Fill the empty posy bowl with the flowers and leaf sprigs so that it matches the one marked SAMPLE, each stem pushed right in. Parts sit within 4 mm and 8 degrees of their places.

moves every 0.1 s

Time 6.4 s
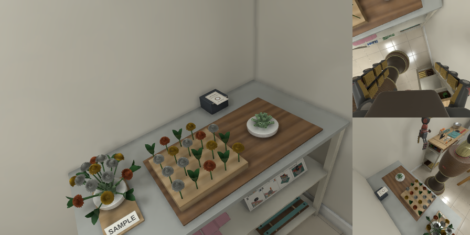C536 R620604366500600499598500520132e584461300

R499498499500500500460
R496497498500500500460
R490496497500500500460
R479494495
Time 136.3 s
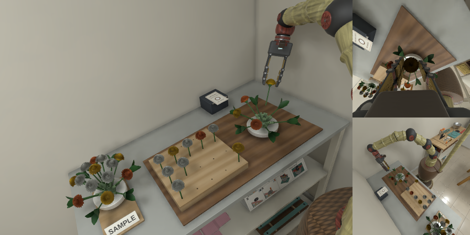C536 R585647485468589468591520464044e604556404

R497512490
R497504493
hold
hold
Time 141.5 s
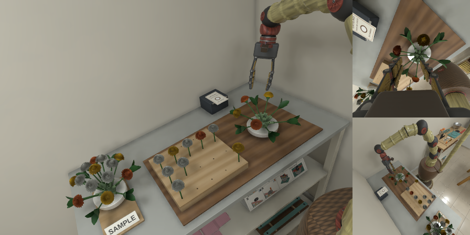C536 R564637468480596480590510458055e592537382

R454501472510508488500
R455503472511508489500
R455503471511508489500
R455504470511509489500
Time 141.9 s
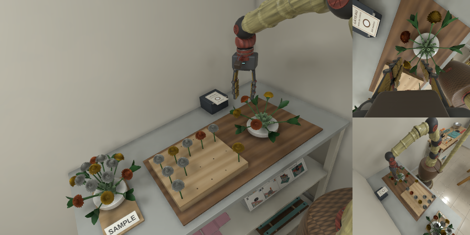C536 R545638457497600496586501448055e582531367

R454504471511509490500
R455505471511508490500
R455504471512508490500
R455504471512508491500
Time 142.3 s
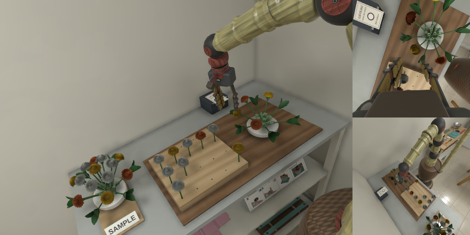C536 R525641446514598511579496438055e572530359

R454504471512508492500
R455506472512508492500
R456507472511507493500
R460507474508505496500
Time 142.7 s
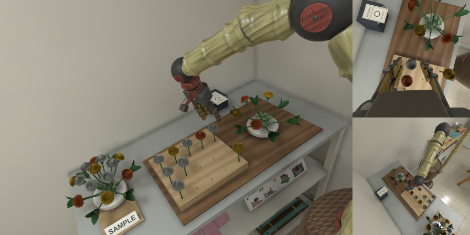C536 R505644435528593526571498430055e559533355

R466506477505503498500
R475505482
R483504488
R492502493
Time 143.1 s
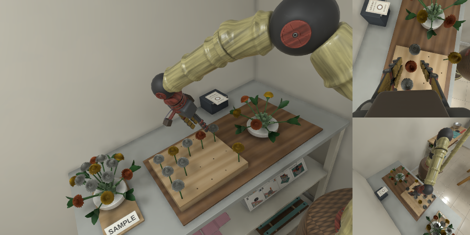C536 R494646428531590529569500428055e551537354

R497500497
hold
R501498500500500500500
R502498500
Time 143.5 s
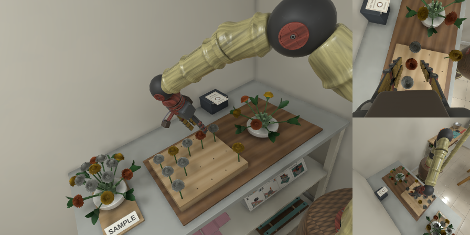C536 R492647427531591529569500428055e550537354

hold
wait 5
R502498499
R503498500
hold
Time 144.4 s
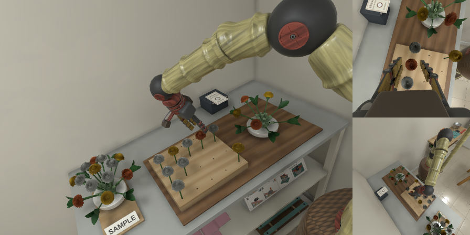C536 R492647427531591529569499428055e550537354

hold
hold
R501504499
R502511499
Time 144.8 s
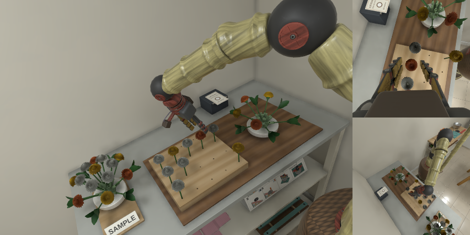C536 R493649427531591529569499428055e550537354

R503521500
R502525500
R502523499
R501514499
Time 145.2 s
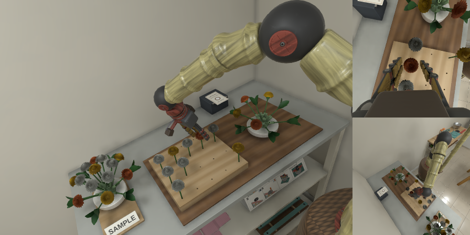C536 R493658427531591529569499428055e547541356

hold
R502500499
hold
R501499500500500501479
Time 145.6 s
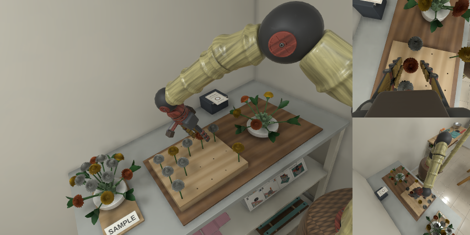C536 R493659427531591529569500428055e547541356

hold
hold
hold
hold
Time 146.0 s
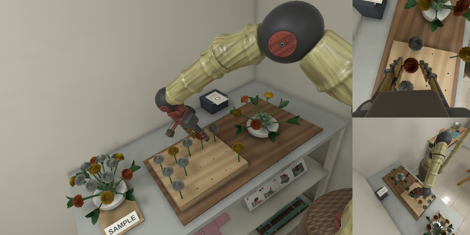C536 R493659427530591529569500428048e547541356

hold
hold
hold
R501497499
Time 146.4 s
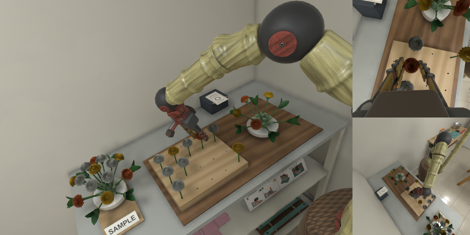C536 R493659427530591529569500428043e547541356

R501492499
R502485499
R502474499
R502464499
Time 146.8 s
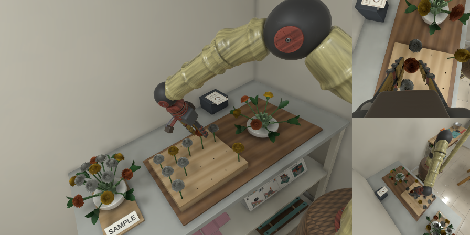C536 R493652427530591529569501428043e549539355

R503453499500500499500
R506447501
R513447502500501501500
R520452504500502503500
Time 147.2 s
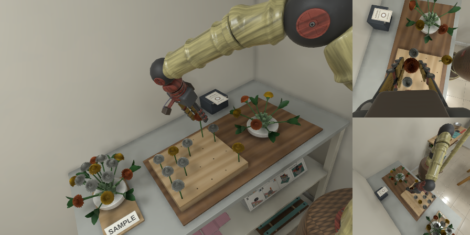C536 R496632428529591529569501427043e556533351

R531461507499503505500
R539470509499504508500
R548482511499506511500
R554491511499507513500
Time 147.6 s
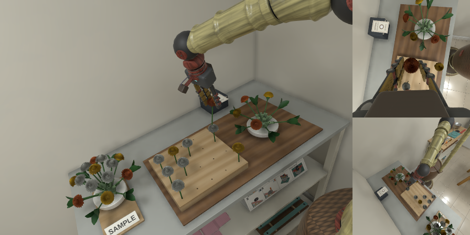C536 R510622431521594527564508424043e572525345

R557500512498507514500
R557506512498507514500
R556512512498508513500
R555513511497508513500
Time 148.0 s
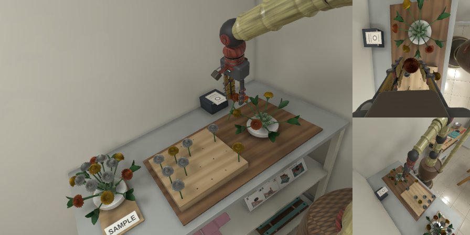C536 R536626436502597523552519416043e587522338

R555514511497508513500
R555514512497508513500
R555515512497508513500
R555515512496508513500
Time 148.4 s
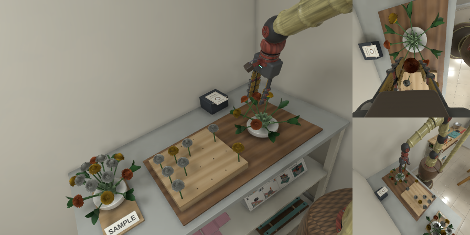C536 R559632441484597519538524410043e595521335

R555517512495508513500
R554518512495508513500
R554519512495507513500
R554518511494507512500
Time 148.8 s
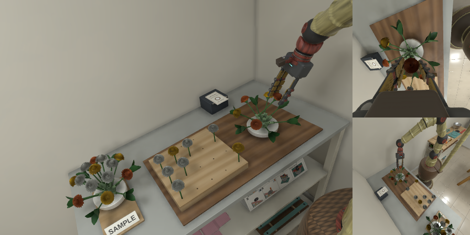C536 R581640446466593514523523405043e600523342

R552517512495506510500
R547517511496505507500
R538514509497503504500
R528511507
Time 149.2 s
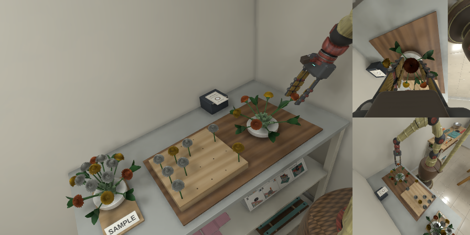C536 R600647450457590511515519403043e608528354

R513508505500501500500
R501506502
R497503499
hold
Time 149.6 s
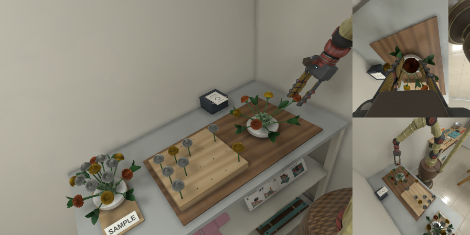C536 R601650451457590512514520403043e610529357

hold
hold
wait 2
R498499499
hold
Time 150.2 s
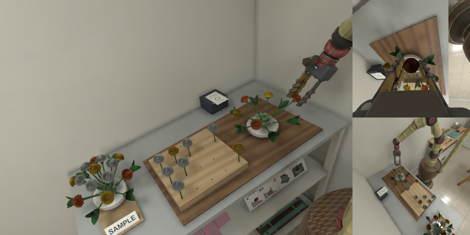C536 R601650451457590512514520403043e609529357

hold
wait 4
R497499500
R495501501
R493503500
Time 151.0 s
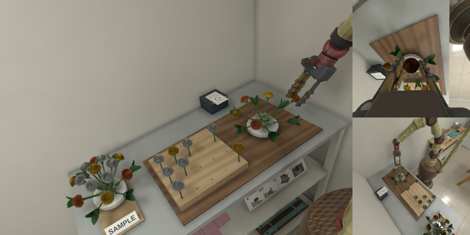C536 R600650451457590512514520403043e609529358

R493504499
R494503499
R495502499
R497501499
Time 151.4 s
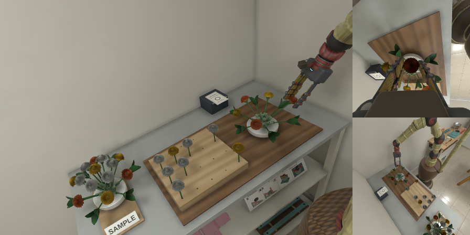C536 R597652452457590512514520403043e609530359

hold
hold
R500498499
hold
R497500499
